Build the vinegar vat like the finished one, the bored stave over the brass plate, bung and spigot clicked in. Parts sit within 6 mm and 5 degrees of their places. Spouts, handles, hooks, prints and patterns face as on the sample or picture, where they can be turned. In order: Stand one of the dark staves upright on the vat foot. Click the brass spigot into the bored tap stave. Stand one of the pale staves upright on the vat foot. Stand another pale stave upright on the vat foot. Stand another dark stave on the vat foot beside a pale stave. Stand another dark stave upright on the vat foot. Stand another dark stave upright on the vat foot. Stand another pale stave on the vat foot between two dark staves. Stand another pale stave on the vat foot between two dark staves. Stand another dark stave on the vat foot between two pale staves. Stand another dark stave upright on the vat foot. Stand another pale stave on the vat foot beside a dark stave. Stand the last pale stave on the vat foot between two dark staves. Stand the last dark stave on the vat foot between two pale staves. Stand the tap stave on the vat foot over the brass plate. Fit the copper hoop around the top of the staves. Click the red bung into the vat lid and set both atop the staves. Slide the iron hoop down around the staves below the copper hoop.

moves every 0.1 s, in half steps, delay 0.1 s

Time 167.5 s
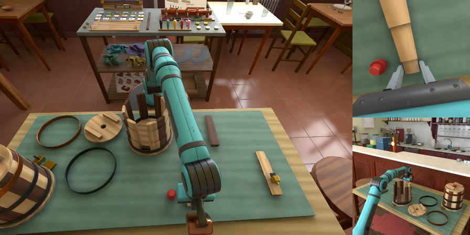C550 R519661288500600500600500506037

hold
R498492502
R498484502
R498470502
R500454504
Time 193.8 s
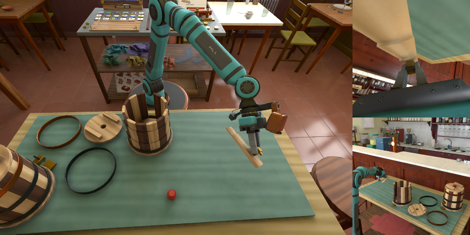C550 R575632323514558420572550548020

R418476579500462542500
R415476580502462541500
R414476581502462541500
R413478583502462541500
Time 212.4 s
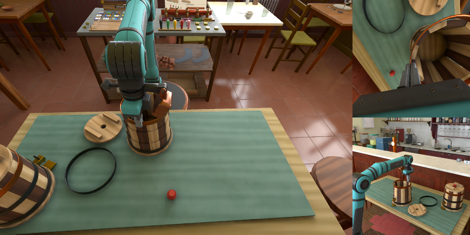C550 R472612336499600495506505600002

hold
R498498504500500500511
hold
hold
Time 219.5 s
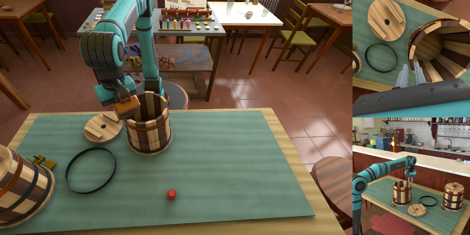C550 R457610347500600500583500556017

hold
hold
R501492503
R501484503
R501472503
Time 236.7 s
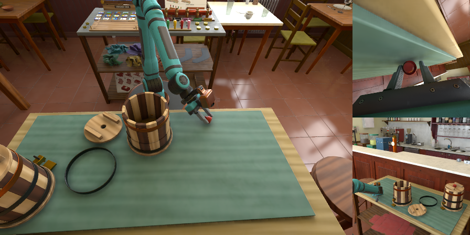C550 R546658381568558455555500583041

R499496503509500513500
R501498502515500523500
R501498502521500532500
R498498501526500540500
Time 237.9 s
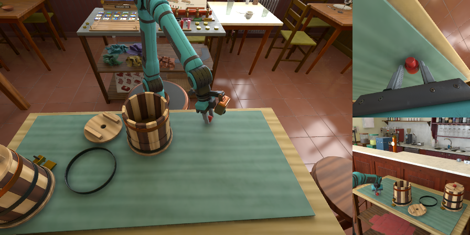C550 R546658381529594481555500584041

R497496502528500546500
R497496502528500546500
R498496504530500545500
R497498502530500545500
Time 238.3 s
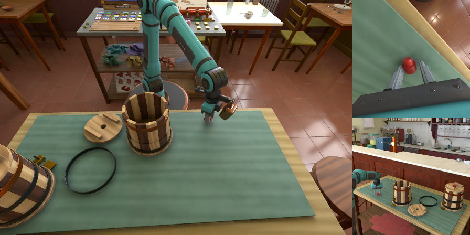C550 R546658381506600496555500584041

R499498503530500545500
R499498503531500547500
R499498503530500545500
R499498503526500540500
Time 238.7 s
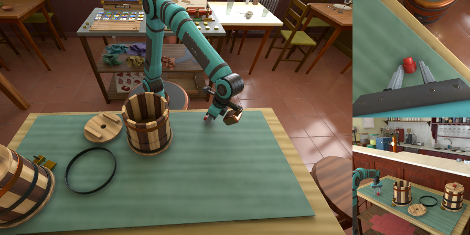C550 R546658381483598511555500584041

R499498503521500532500
R497496502515500523500
hold
R498496501505500508500
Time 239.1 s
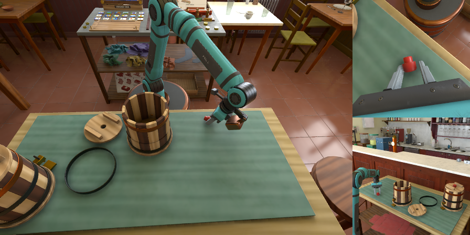C550 R546659381465591522555500584041

R499498503
hold
hold
R499498503500500500460
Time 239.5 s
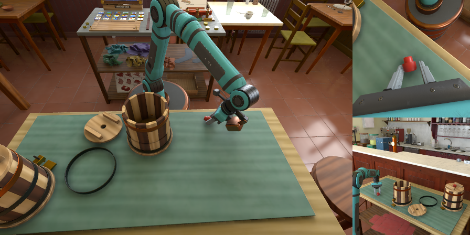C550 R546658381462589525555500584041

hold
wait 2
R499496503
R499490503
R499482503
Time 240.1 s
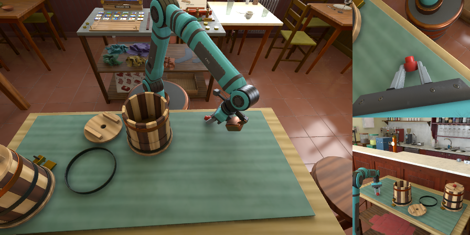C550 R546658381462589525555500584032

R498464501
R495450503499500498500
R477434508496502493500
R450426516492502488500
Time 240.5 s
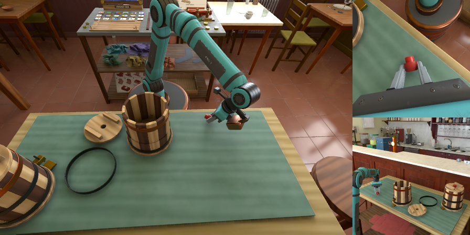C550 R546655381462589525555500584032

R418420525487504480500
R394420532482506473500
R380424536476506468500
R373430538473506463500
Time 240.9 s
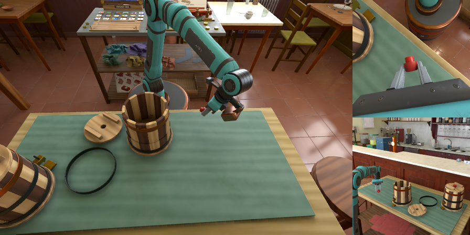C550 R537644383470593521556500583032

R370438537470506460500
R366444536467506457500
R362450534466506456500
R360456532465506456500
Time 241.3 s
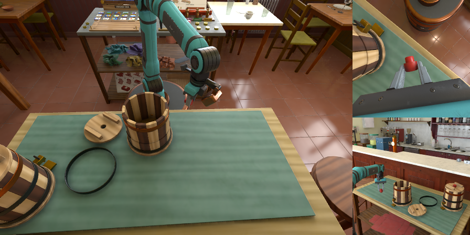C550 R517635389490599508559500581032

R357464529465506456500
R355472524466506458500
R357480516467506460500
R362488508468508462500
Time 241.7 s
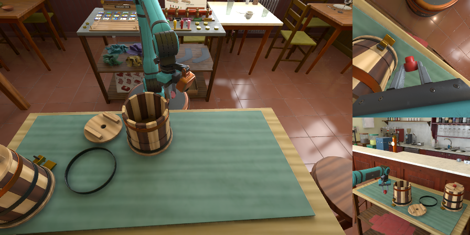C550 R496629393514599490561499579032

R366496498469508463500
R369504487469508464500
R369508475468508464500
R367514462468508464500
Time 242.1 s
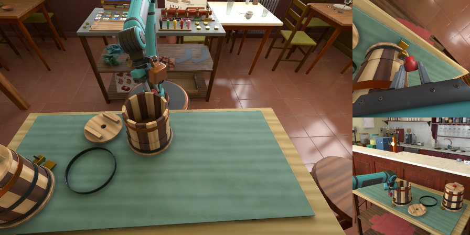C550 R478628393531592476563499577032

R366518453466508463500
R364520443464508465500
R361526435464510465500
R363528429464510465500
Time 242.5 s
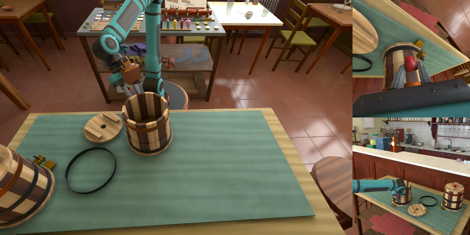C550 R456630387548577459566499575032

R363534427468510467500
R368538429469508469500
R376544430472508474500
R391546439476506478500
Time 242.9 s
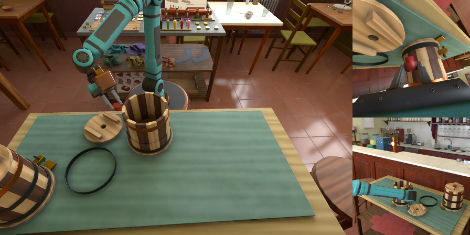C550 R436635376558559444570499572032

R411548450482506484500
R442548468487504490500
R469546483
R489536494
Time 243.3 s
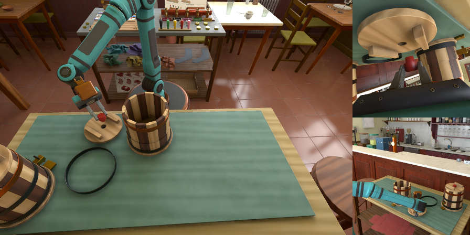C550 R421643367562547437571500570032

R497526500
hold
hold
hold
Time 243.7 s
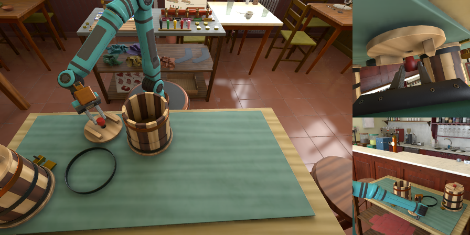C550 R419648367562545436572500569032

R501500501
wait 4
R504498501
hold
hold
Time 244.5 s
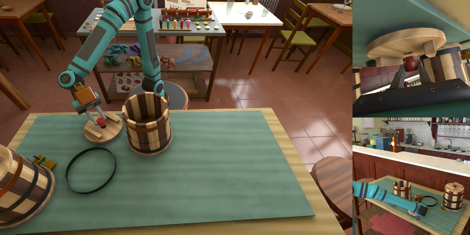C550 R419648366562545436572500569032

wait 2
R501500501
R503502500
R503506500501500499500
R503510500
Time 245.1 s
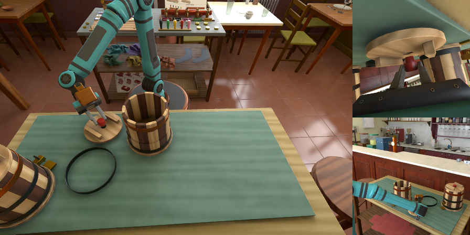C550 R420648366562545436572500569032

R503512500
R503514500
R503514500
R501514501
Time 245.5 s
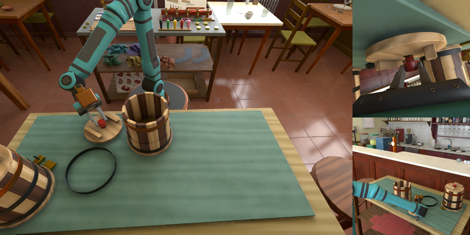C550 R420650366562545436572500570032

R501514501
R501516501
R501496501
R501490501500500500500
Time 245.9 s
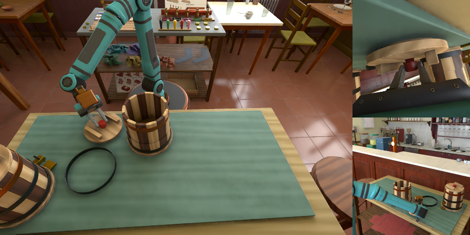C550 R420652366562545436572500569032

hold
hold
hold
hold
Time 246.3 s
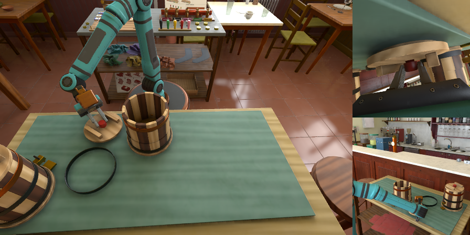C550 R420652366562545436572499569032

R501502501
R501506501
R501510501
R501512501
R501512501
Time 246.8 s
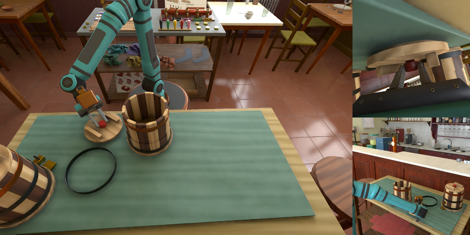C550 R420653366562545436572499569032

R501516501
R501520501
R501520501
R501516501
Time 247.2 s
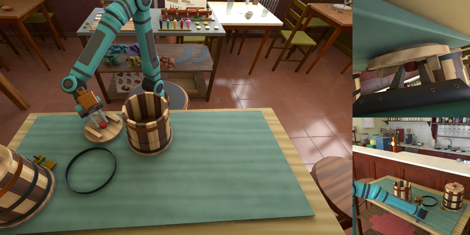C550 R420654366562544436572500569032

hold
hold
R501506501
R501496501
R501490501
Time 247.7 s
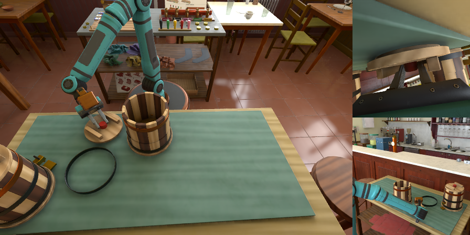C550 R420654366563544435572500569032

R501482501
R501468501
R501452501499500499500
R501426501497498497500
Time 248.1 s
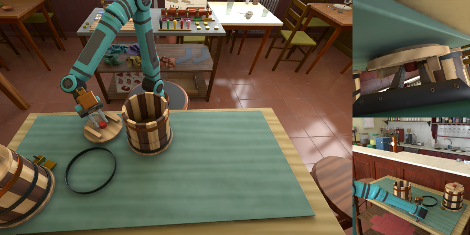C550 R420653366562545436572499569032

R500400500497494497500
R501372501496490496500
R504352501496488496500
R511340500496484493500
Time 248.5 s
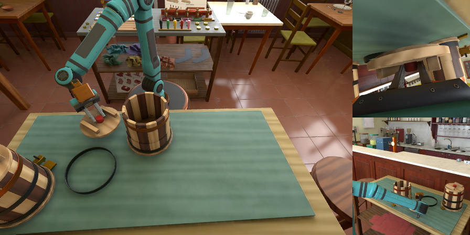C550 R420641366564544437570499571032

R520338498496482493500
R536342494495480494500
R553350491496478495500
R578370490497476497500
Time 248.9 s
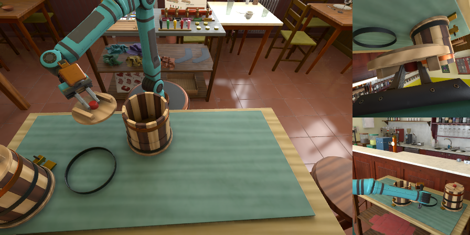C550 R422617365570541442564498577032

R601390486499474498500
R622418484500474500500
R638440482499474503500
R649462481499474503500
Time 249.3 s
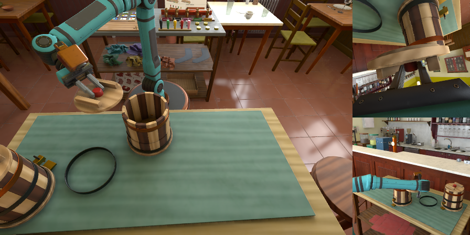C550 R435600363578540451554498584032

R651478480500474504500
R647496481500476504500
R639508481502478504500
R623520485502482504500
